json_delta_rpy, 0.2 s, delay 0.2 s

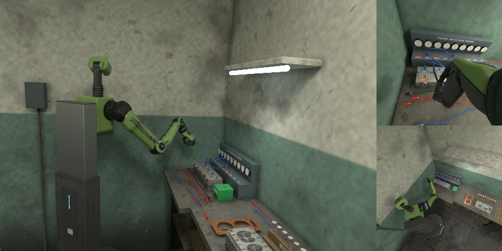R 615 -357 1048, 27 24 -93, 30 -94 -15, 2, tips 20 34 107, 18 57 109, 7 45 63, -10 43 56. Base. Camera -1032 -1205 1513, 87 46 -16, 47 -88 5

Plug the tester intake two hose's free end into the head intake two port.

{"arm": {"position": {"x": 0.1, "y": -0.1, "z": -5.3}, "grip": 0.00}}
